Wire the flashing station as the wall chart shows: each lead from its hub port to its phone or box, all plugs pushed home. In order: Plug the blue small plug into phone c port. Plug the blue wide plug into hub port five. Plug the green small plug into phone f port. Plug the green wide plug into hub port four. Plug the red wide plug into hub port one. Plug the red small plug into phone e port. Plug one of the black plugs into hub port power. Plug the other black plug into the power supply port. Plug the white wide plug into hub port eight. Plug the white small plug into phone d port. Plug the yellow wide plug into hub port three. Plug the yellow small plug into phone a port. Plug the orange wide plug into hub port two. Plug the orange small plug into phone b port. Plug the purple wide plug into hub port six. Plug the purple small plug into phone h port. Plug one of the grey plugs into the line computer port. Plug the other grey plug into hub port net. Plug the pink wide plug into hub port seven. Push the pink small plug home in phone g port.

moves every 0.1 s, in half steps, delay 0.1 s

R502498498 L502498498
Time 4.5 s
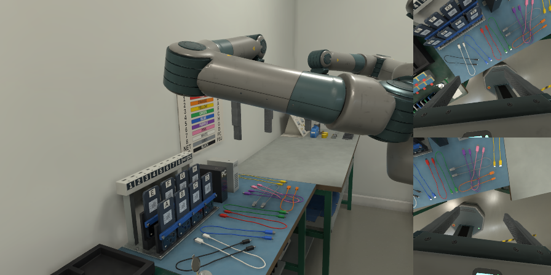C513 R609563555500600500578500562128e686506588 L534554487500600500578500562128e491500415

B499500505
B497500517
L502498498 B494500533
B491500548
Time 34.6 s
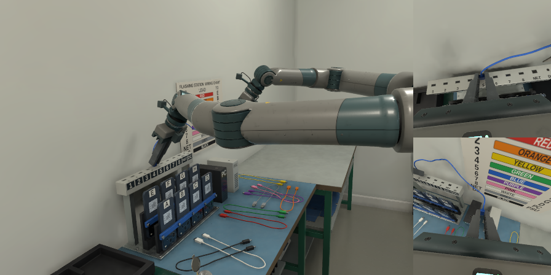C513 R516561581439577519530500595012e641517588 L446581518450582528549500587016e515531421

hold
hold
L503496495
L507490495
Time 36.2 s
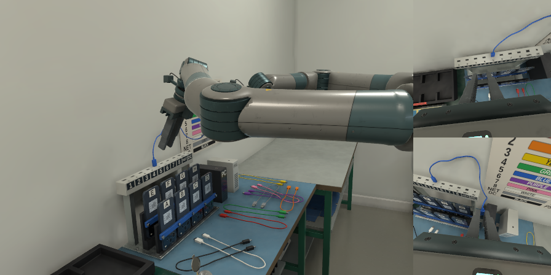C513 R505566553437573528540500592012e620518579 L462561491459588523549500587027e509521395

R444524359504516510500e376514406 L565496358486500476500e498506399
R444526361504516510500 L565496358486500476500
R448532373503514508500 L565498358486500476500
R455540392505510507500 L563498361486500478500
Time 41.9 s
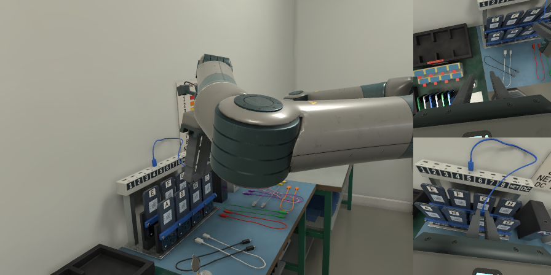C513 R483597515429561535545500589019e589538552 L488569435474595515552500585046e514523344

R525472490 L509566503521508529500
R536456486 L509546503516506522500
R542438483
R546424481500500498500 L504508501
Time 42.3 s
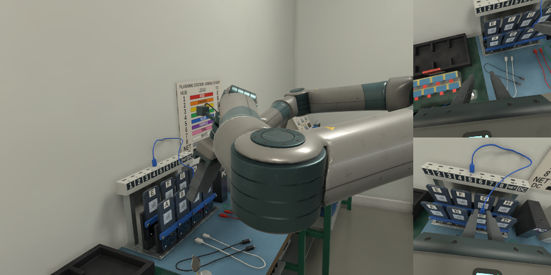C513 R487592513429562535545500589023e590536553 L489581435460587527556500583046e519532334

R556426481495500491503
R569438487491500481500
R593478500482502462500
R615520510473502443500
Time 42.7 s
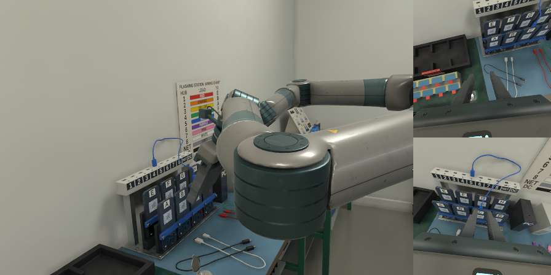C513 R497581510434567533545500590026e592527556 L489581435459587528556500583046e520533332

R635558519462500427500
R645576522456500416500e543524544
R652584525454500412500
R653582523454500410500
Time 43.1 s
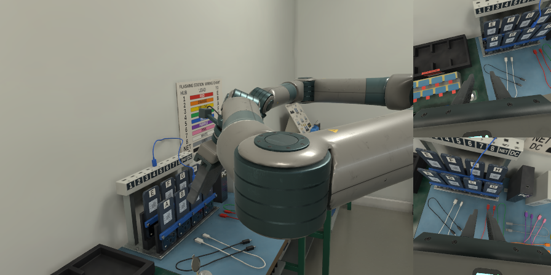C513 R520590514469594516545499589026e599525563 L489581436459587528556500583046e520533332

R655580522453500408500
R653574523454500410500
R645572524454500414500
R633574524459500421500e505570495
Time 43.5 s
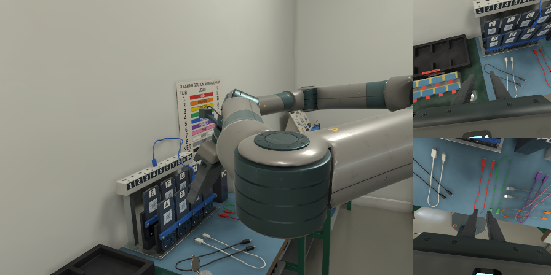C513 R546604518521597490545499589026e604534568 L489581435459587528556500583046e520533332

R604582518468500438500e494558487
R573590513479500457500e491558481
R542596508488500476500e490560477
R521598505
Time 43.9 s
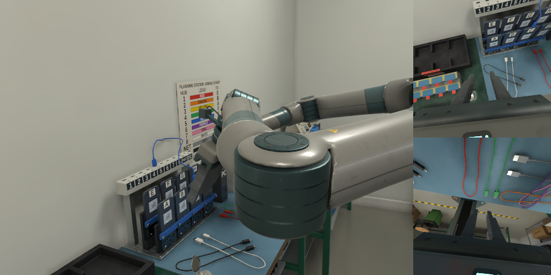C513 R562619521553580473545500590026e606545567 L489581436459587528556500583046e520533332

R509580505
R505558503
R502530502
hold
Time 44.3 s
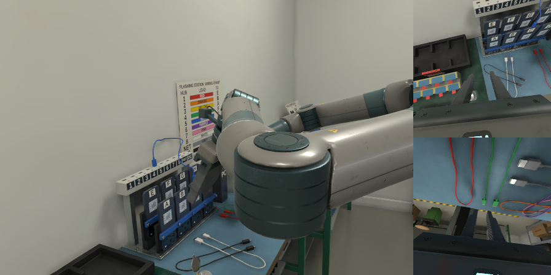C513 R564633522556578472545500589026e605555564 L489581436459587528556500583046e520533332

R502502500
hold
hold
hold
R502504502500498500500
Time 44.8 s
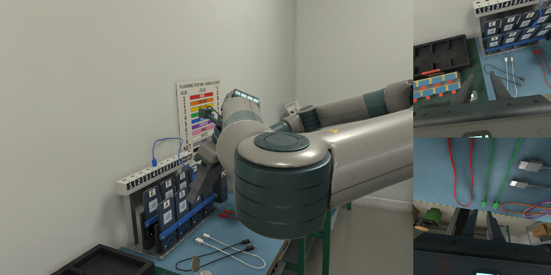C513 R564633522555579473545500590026e605555564 L489581435459587528556500583046e520533332

R502514502500496500500
R502524502500494502500
R502532502500492502500
R502534502
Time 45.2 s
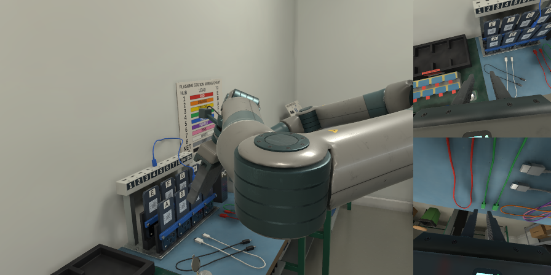C513 R564636522556579474542500591026e604556563 L489581435459587528556500583046e520533332

R502530502
R502522502
R502514502
hold
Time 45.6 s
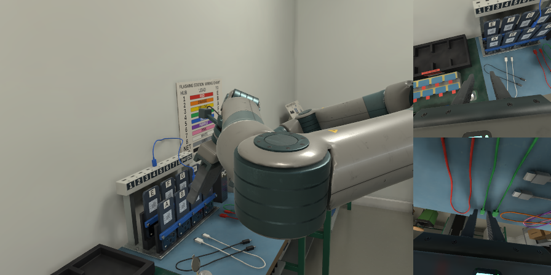C513 R564641522556579475541500591026e603559561 L489581436459587528556500583046e520533332

hold
R502500500
R502500500500500500474
hold
hold
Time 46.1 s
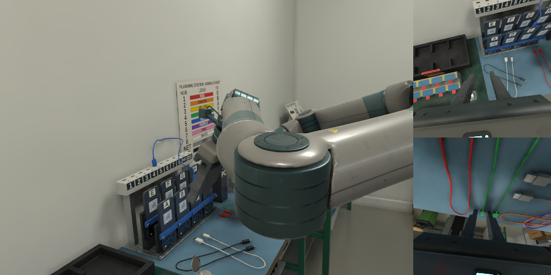C513 R563642522556579475540500591012e603559561 L489581435459587528556500583046e520533332

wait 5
R504500499
hold
hold
R504492499
R504480499
R502454500
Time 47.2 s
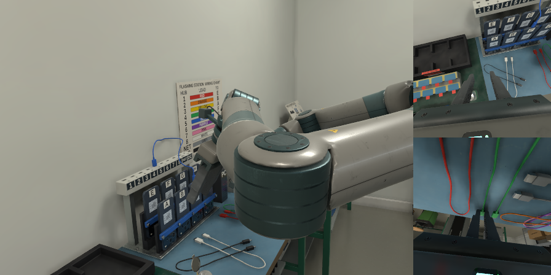C513 R564642522556579475540500591012e603559561 L489581435459587528556500583046e520533332

R500430500500498502500
R493406495503496506500
R486392488504494515500
R468382475511488529500e495414519
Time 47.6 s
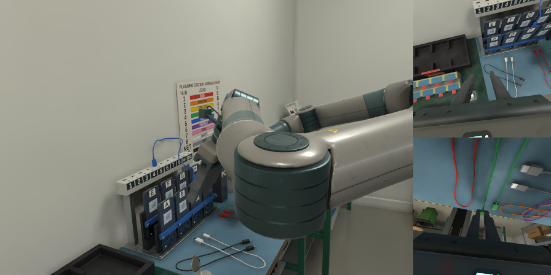C513 R563632522555580476539500592012e604554564 L489581436459587528556500583046e520533332

R452378463515482544500
R438376453519478556500
R429374446518476566500
R424372441517474570500
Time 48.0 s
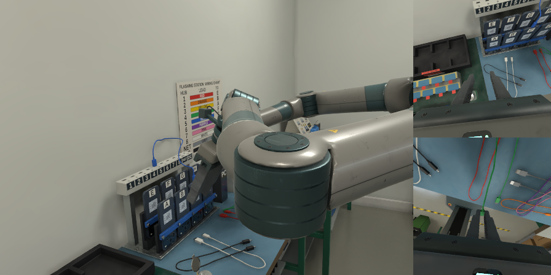C513 R554609515532594490529500596012e604534568 L489581435459587528556500583046e520533332

R422370439515472571500 L504498501500502500500
R421368437511472571500 L505500505
R421366437509472571500 L510502511502506502500
R430360442504476566500 L523512531505518505500
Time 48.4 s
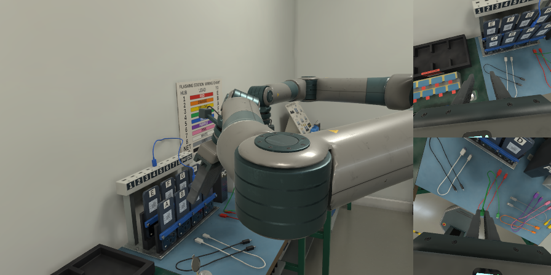C513 R541589506496600501514500599012e603522567 L489581436459587528557500582046e520533332

R442354450503478556500 L543524554507532509500
R460344466500486538500 L564540583510548511500e493528519
R477338479500490524500 L581550607514562512500
R491332491e509406482 L594558621518570513500
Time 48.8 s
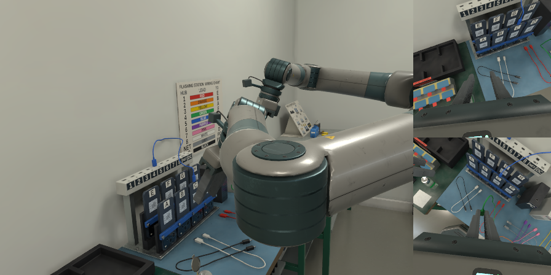C513 R530564497462593500501500600012e604511566 L494585444461584538570500572046e519536334

R497332496e513400478 L600558622520572513500
R502336500e510406472 L601556618520572511500
R504350499 L594552609519566507500
R504380499 L574542586517552505500
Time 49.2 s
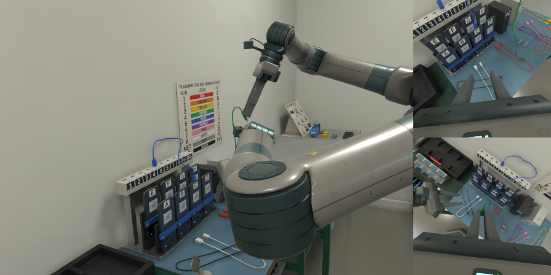C513 R529535496458591499499500600012e606494563 L510596464476577560593500537046e518545340

R504416501 L554528560512538502500
R504454501 L532514534508522501500
R504478499
hold
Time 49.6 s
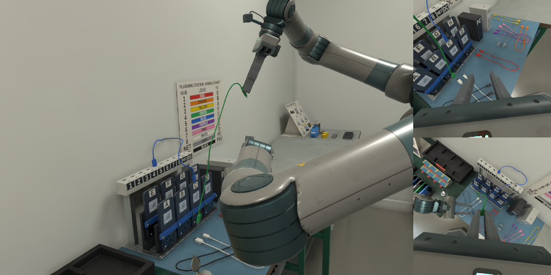C513 R529519496458591499499500600012e607485559 L521602477492571570599500512046e517550345

hold
hold
hold
hold
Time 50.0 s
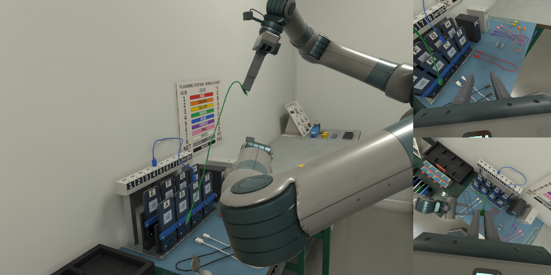C513 R529518496458591499499500600012e607485559 L521602477493571571599500510046e517551345

hold
hold
hold
hold
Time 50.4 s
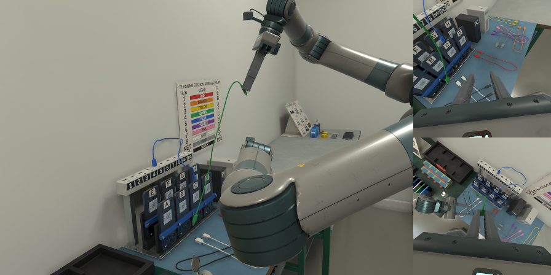C513 R529518496458591499499500600012e607485559 L521602477493571571599500511046e517551345

hold
hold
hold
hold
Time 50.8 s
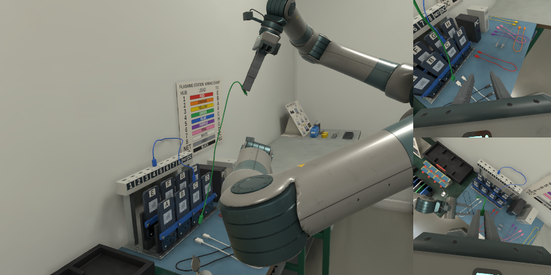C513 R529518496458591499499500600012e607485559 L521602477493571570599500511046e517551345

hold
hold
hold
hold
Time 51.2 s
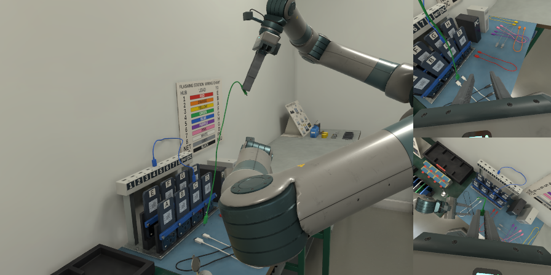C513 R529518496458591499499500600012e607485559 L521602477493571570599500511046e517551345

hold
hold
hold
hold
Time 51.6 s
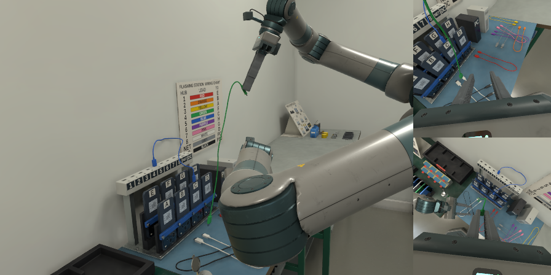C513 R529518496458591499499500600012e607485559 L521602477493571570599500511046e517551345

hold
hold
hold
hold
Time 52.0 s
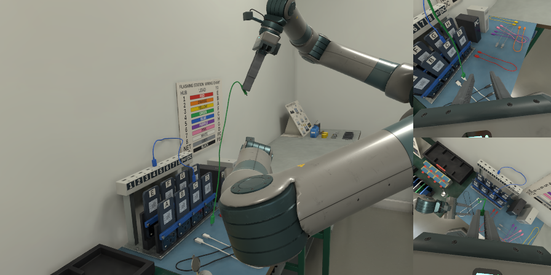C513 R529518496458591499499500600012e607485559 L521602477493571570599500511046e517551345

hold
hold
hold
hold
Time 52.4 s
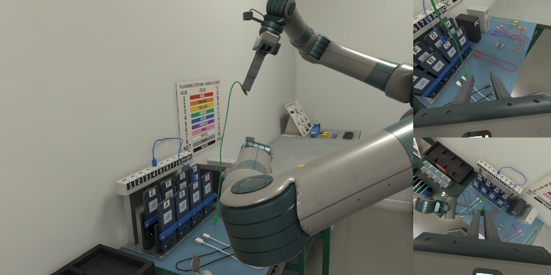C513 R529518496458591499499500600012e607485559 L521602477493571570599500511046e517551345

hold
hold
hold
hold
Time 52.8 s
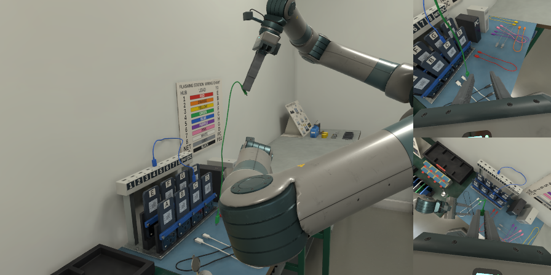C513 R529518496458591499499500600012e607485559 L521602477493571570599500511046e517551345

hold
hold
hold
hold
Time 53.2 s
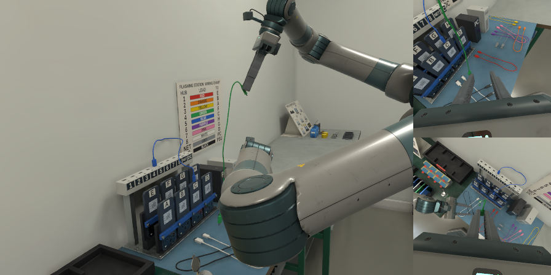C513 R529518496458591499499500600012e607485559 L521602477493571570599500511046e517551345

hold
hold
hold
hold
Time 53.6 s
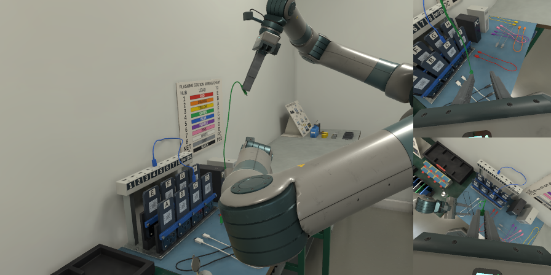C513 R529518496458591499499500600012e607485559 L521602477493571570599500511046e517551345

hold
hold
hold
hold
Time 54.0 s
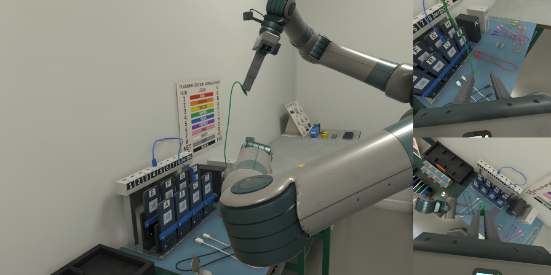C513 R529518496458591499499500600012e607485559 L521602477493571570599500511046e517551345

hold
hold
hold
hold
